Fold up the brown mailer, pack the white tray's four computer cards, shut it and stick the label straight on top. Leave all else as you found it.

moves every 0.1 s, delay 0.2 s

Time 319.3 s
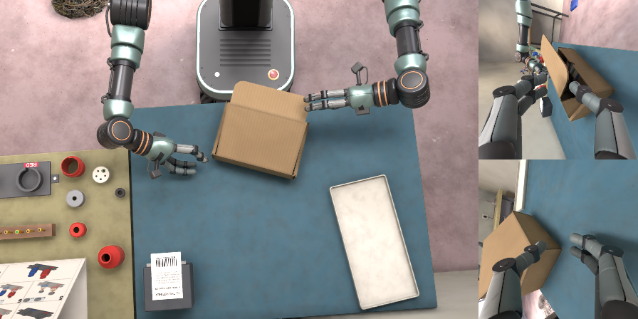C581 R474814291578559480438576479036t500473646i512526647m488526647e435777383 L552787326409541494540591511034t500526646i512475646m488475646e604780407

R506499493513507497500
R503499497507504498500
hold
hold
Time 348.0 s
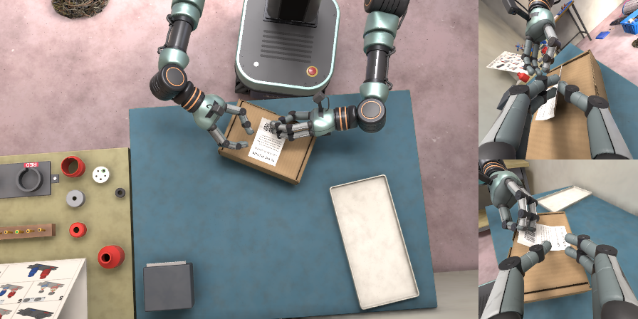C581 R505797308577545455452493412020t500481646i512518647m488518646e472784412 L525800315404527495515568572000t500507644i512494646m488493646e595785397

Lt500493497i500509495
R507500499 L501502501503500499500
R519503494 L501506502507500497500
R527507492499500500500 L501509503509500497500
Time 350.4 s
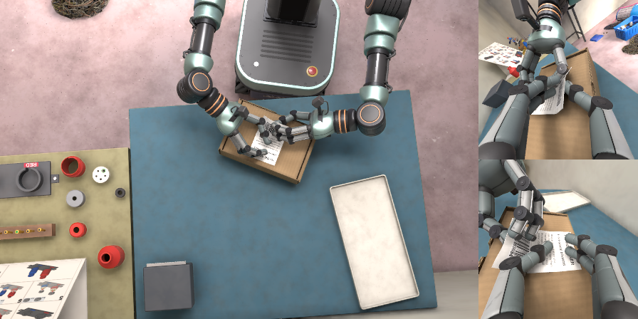C581 R517806304574540446454472416018t500483645i512518647m488518646e484787414 L526803315405532498518559579009t500516646i512493645m488488646e595784395

Rt500493502 Li500495501
R501508502500500501500t500492502
L500499502
L502499505t500499500
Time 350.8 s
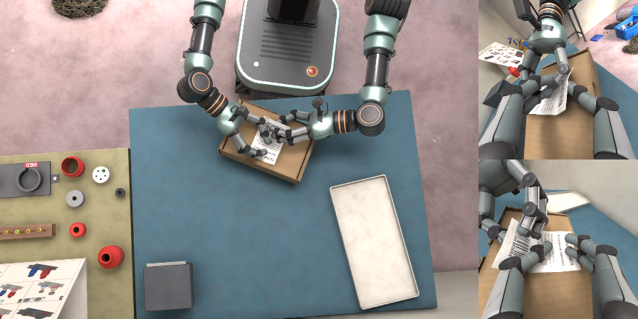C581 R517806304574540446454472416018t500483645i512518647m488518646e485787414 L526803315405532498518559579017t500519645i512485646m488484646e595784394

Rt500492503 L503499509
Rt500492503 L504499512t500499500
L505498514t500500501
L506498516t500500501
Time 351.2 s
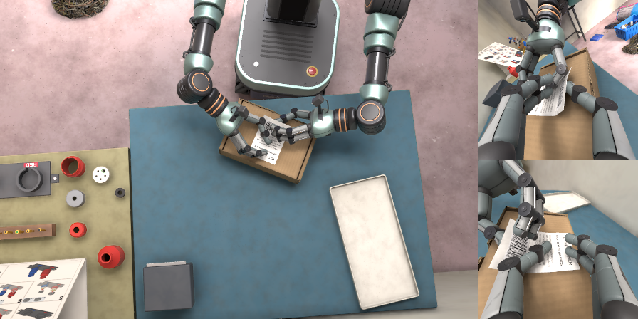C581 R517805304574539446454472416023t500478646i512518647m488518646e485787414 L527803318405532497518559579016t500517645i512485646m488484646e595785397

Rt500498501 L508497517
Rt500500501 L509496517501501501500
Rt500502500 L514493513
Rt500504500 L522489507
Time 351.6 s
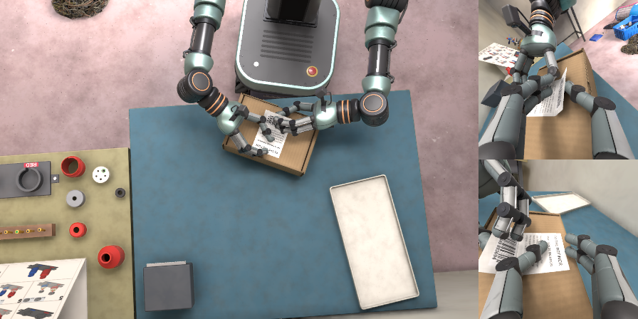C581 R518805304575539446454473416026t500475647i512518647m488518646e485787414 L529803322405532497518559579015t500517646i512485646m488484646e597788403

Rt500505499 L532485498
Rt500505499 L540483488
Rt500504499 L545481481t500497498
L549480477
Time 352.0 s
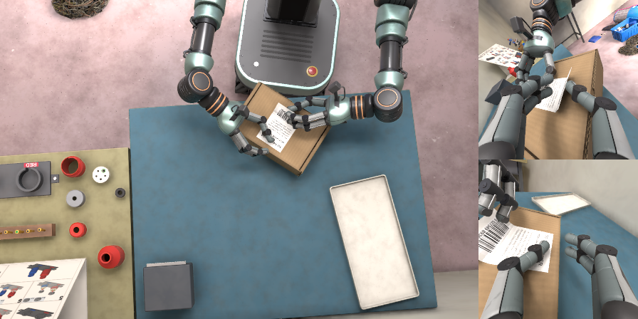C581 R518805304574539446453472416019t500482645i512518647m488518646e485787414 L542798321405531498518559579019t500521647i512485646m488484646e605788402

L550480476t500496498
Rt500495502 L548481476
Rt500494502 L536485482
Rt500493503 L518492491
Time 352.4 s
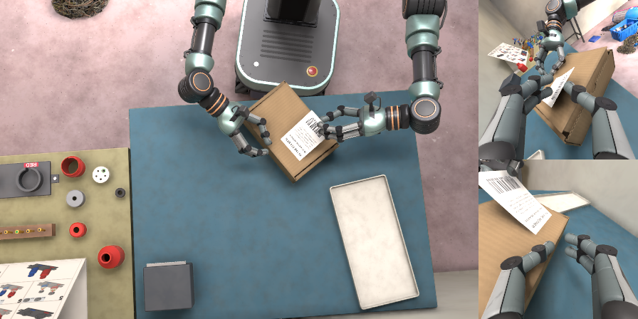C581 R518806304574539445453471416015t500486644i512518647m488518646e485787414 L560791313405531498518558579015t500517645i512485646m488484646e621783392

Rt500492503
Rt500491503
Rt500490503
Rt500490503
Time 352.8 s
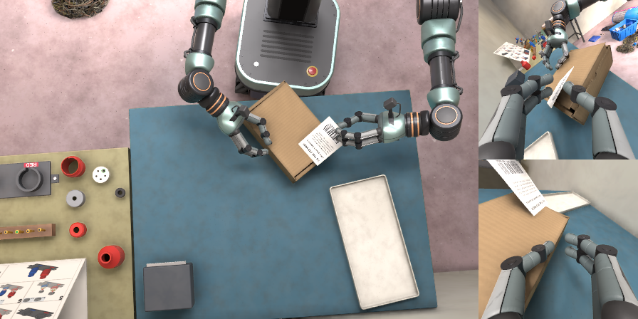C581 R517806304574539445453471416016t500485644i512518647m488518646e485787414 L564789311405531498518558579015t500516645i512485646m488484646e624781390

Rt500489503 L499500500
Rt500488503 L498501499t500501501
hold
Rt500487503
hold
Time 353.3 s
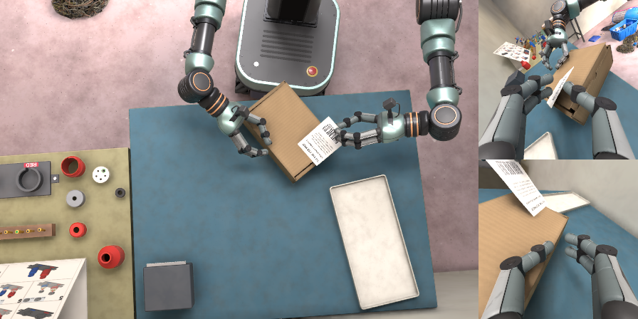C581 R517806304574539445453471416017t500484644i512518647m488518646e485787414 L564789310405531498518558579015t500517645i512485646m488484646e624781390

Rt500487504
R499507503t500487504 L499498500t500505500i500495500m500496500
R499501503t500487504 L497493499501500498500t500512500i500490501m500490500
R500494503t500487503 L494488497502500497500t500513499
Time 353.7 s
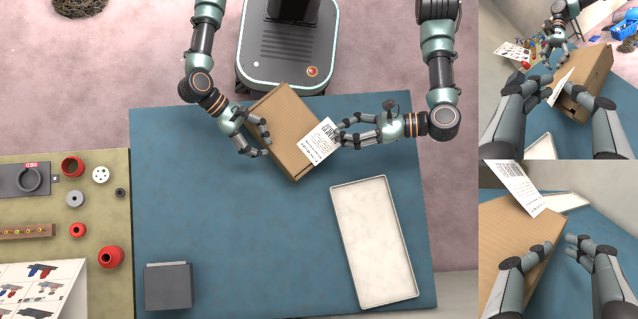C581 R517805304574539445453471417018t500483645i512518647m488518646e485787414 L564789310405531498518558579016t500517646i512484646m488484646e624781390

R500488504 L493485496503500496500t500511499
R500483504501499500500 L492484496503500496500i500497500
R497481508504499498500t500505499 L492484496503500496500
R495482513507498497500t500510498 L491483496503500496500t500500501
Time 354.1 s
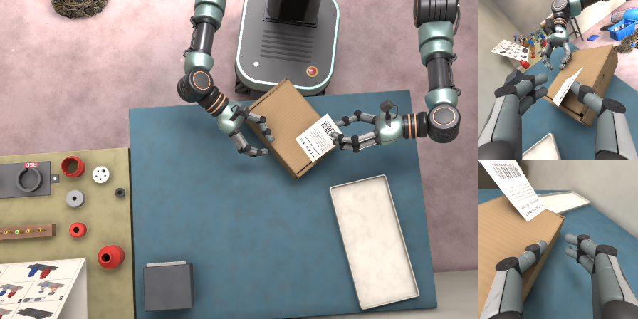C581 R517802304574541446454472416031t500470648i512518647m488518646e485787415 L561784308407536500521554581040t500532645i512475647m488474647e621780387

R494485516509498496500 L490483496504500495500t500498501
R493487516510498495500 L488482495504500494500t500497501
R493488517510498495500t500503499 L487481495504500494500t500497500
R493490516509497496500 L487482495504500495500t500497500
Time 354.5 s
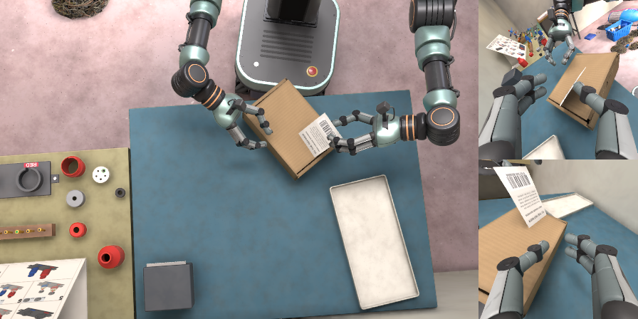C581 R515796309576543452455482413022t500479646i512518647m488518646e481787415 L558778306409542501524549584040t500532646i512474647m488474647e617776381

R496493511506498497500 L492489497t500497500
hold
L501499501500500500500t500498500
hold
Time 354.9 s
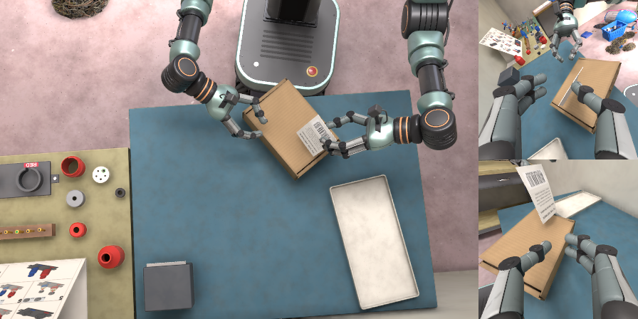C581 R513793314580544459456495410020t500481645i512518647m488518646e477786415 L554773304412547504526544586036t500528646i512474647m488474647e613773377

Lt500499499
hold
L500499502
L500498502
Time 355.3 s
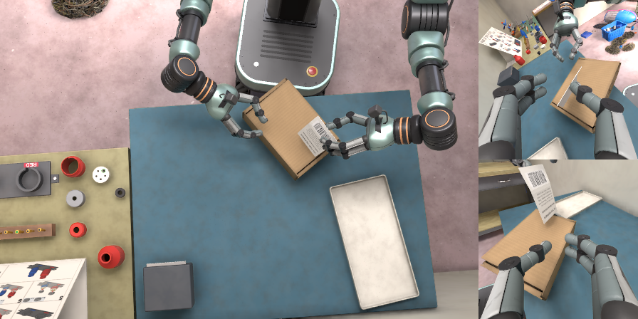C581 R513793314580544459456495410020t500481645i512518647m488518646e477786415 L554773304412546504526544586035t500526645i512474647m488474647e613773377

hold
hold
Lt500501501
hold
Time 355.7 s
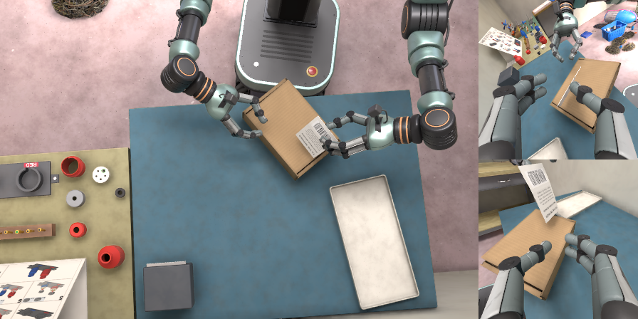C581 R513793314580544459456495410020t500481645i512518647m488518646e477786415 L554773304412546504526544586035t500526645i512474647m488474647e613773377

B498503498
B493513493
L501499502 B485528486
B478542480
